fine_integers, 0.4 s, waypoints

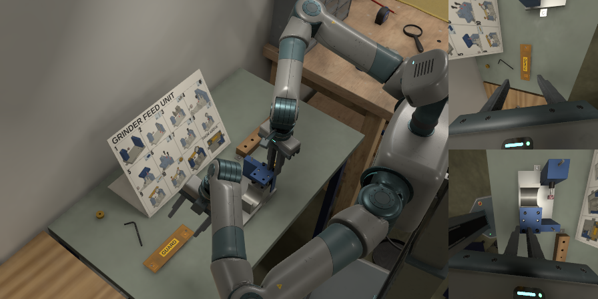R 410 61 125, 1 0 -100, 95 -32 1, 19. L 527 410 188, 37 14 -92, -93 1 -37, 77. Camera 72 1131 1487, 28 -59 -76, -88 -48 4
41033,6072,12498,25437,18347,40,1859,52714,40995,18805,-19674,19433,-2392,7652

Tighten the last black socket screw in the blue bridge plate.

41058,6053,12482,12860,28634,10,1859,52736,40995,18837,-19673,19432,-2393,7652
